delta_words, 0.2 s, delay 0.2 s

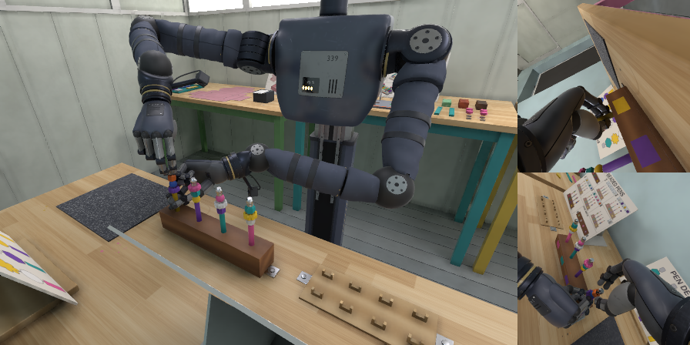R -198 255 537, 0 100 -7, 17 -7 -98, 21, tips 15 29 124, 24 65 125, 6 65 125, -10 40 66, -21 39 60. L -199 342 526, -54 25 -80, 83 1 -55, 0, tips 15 -40 123, 24 -53 126, 6 -48 124, -10 -43 56, -22 -42 51. Base. Camera 407, -1 46 89, 100 3 0

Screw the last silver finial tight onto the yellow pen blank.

R right 2 up 2 away 2 cw 1 close 6t500505500i500496500m500496500r500500500l500500500 L right 3 down 1 away 8 tipaway 0t503468483i492528485m499508495r500500500l501501501 B500500500
